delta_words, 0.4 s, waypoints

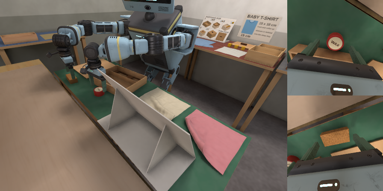R -460 452 848, 0 100 0, -61 -1 79, 110. L -242 452 704, 0 100 0, -81 0 59, 95. Base. Camera 1286, 3 58 81, 100 -5 0

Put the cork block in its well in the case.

R down 22 away 1 tipaway 0 L left 1 down 22 away 1 tipaway 0 B500500500
